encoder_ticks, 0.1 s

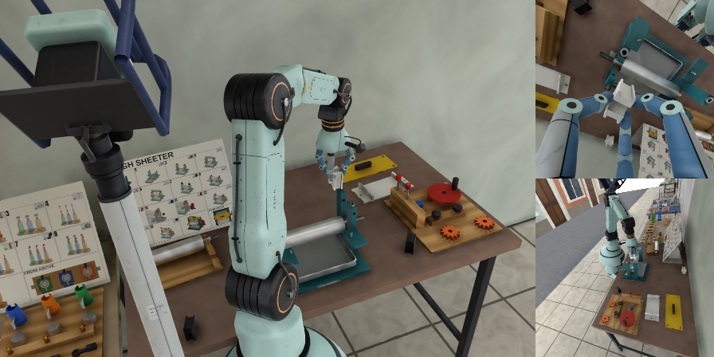R joints 46 8 102 8 65 -138, 306 -307 278, 0 1 -100, 3 100 1, 24, tips 0 -26 147, 14 9 144, -14 9 144. Torso joints 251. Base. Camera -629 100 978, 80 -18 -57, -29 -95 -10
2574,2140,3206,2136,2782,482,24,0,-26,147,14,9,144,-14,9,144,251,0,0,2048

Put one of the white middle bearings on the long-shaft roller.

2609,2157,3216,2141,2759,412,9,0,-8,140,14,-1,142,-14,-1,142,251,0,0,2048
